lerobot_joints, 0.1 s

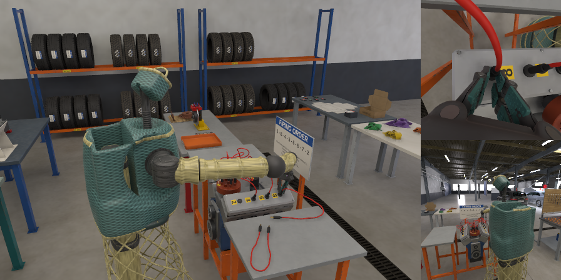R joints 89 19 70 64 107 75 -21, 891 -48 72, -15 8 -99, -88 45 17, 15. Torso joints 828. Base. Camera -281 -1453 1128, 39 84 -37, 90 -43 -1
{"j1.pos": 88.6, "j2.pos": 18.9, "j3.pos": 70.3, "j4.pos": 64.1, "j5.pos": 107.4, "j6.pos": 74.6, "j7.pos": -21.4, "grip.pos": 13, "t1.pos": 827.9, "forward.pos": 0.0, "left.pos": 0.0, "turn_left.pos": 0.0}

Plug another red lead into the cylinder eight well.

{"j1.pos": 88.7, "j2.pos": 19.4, "j3.pos": 70.4, "j4.pos": 64.7, "j5.pos": 107.2, "j6.pos": 74.1, "j7.pos": -21.7, "grip.pos": 0, "t1.pos": 828.5, "forward.pos": 0.0, "left.pos": 0.0, "turn_left.pos": 0.0}
